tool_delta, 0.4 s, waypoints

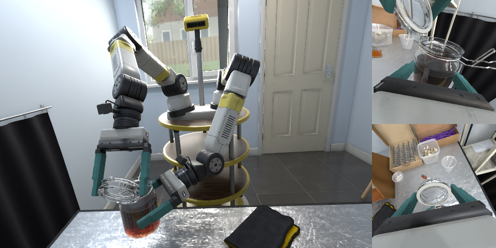R -175 252 371, -6 80 -60, -100 0 10, 100. L -172 374 449, -86 28 -43, -45 0 89, 104. Camera 432, -3 28 96, 100 9 0

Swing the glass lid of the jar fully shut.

R498500495500500500491 L500500500500500500490
